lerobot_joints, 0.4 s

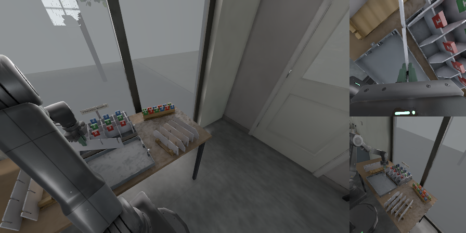R joints -2 35 84 0 61 -44, 556 -46 168, -1 -1 -100, 73 -69 0, 4. Torso joints 448. Base. Head -49 38. Camera -111 -65 702, 52 -59 -62, -75 -66 0
{"j1.pos": -2.4, "j2.pos": 34.6, "j3.pos": 84.5, "j4.pos": -0.4, "j5.pos": 61.3, "j6.pos": -43.9, "grip.pos": 4, "t1.pos": 447.9, "forward.pos": 0.0, "left.pos": 0.0, "turn_left.pos": 0.0, "pan.pos": -48.6, "tilt.pos": 38.4}

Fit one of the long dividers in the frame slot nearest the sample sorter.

{"j1.pos": 7.2, "j2.pos": 35.1, "j3.pos": 87.5, "j4.pos": -1.6, "j5.pos": 57.6, "j6.pos": -79.5, "grip.pos": 0, "t1.pos": 447.8, "forward.pos": 0.0, "left.pos": 0.1, "turn_left.pos": 0.0, "pan.pos": -48.6, "tilt.pos": 38.4}
